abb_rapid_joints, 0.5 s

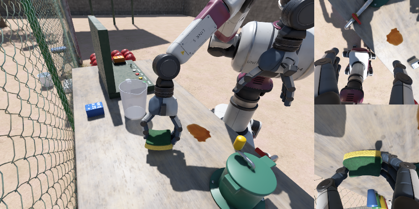R joints 148 -6 -31 98 -123 42 12, 634 -364 69, 26 9 -96, -32 95 0, 75, tips 0 -51 145, 23 41 147, 0 42 147, -23 41 147. L joints 137 4 84 93 122 86 -4, 452 -81 208, 0 0 -100, 0 -100 0, 126, tips 0 76 145, 23 -74 147, 0 -74 147, -23 -74 147. Torso joints 138. Camera 986 -267 466, -77 -26 -59, -34 94 4
T_ROB_R: MoveAbsJ [148.3,-5.8,-30.7,97.5,-123.4,42.3,12.3], vmax, fine, tool0;
T_ROB_R: g_MoveTo 75.2;
T_ROB_R: Set_thumb [0.0,-50.9,144.8];
T_ROB_R: Set_index [23.0,41.3,146.9];
T_ROB_R: Set_middle [0.0,42.0,146.8];
T_ROB_R: Set_ring [-23.0,40.7,146.7];
T_ROB_L: MoveAbsJ [136.6,3.9,84.5,93.0,122.1,85.7,-3.5], vmax, fine, tool0;
T_ROB_L: g_MoveTo 126.1;
T_ROB_L: Set_thumb [0.0,75.7,144.9];
T_ROB_L: Set_index [23.0,-74.1,146.5];
T_ROB_L: Set_middle [0.0,-74.1,146.5];
T_ROB_L: Set_ring [-23.0,-74.1,146.5];
Set_torso [138.3];

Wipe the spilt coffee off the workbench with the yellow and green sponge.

T_ROB_R: MoveAbsJ [159.7,-6.0,-21.4,115.3,-124.3,36.6,-9.3], vmax, fine, tool0;
T_ROB_R: g_MoveTo 60.1;
T_ROB_R: Set_thumb [0.0,-47.2,144.9];
T_ROB_R: Set_index [23.0,39.1,146.8];
T_ROB_R: Set_middle [0.0,39.8,146.8];
T_ROB_R: Set_ring [-23.0,39.7,146.7];
T_ROB_L: MoveAbsJ [136.8,3.9,84.5,93.1,122.1,85.7,-3.5], vmax, fine, tool0;
